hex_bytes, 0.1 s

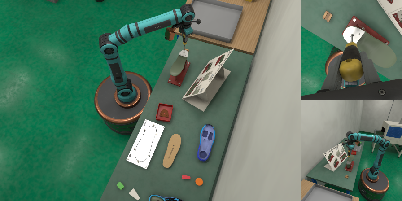R 126 1263 1079, -2 100 -1, 40 0 -92, 31. Base. Camera 1588, -8 90 43, 100 9 0

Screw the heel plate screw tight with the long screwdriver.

7F58007FE7F97FB665CDD800800800
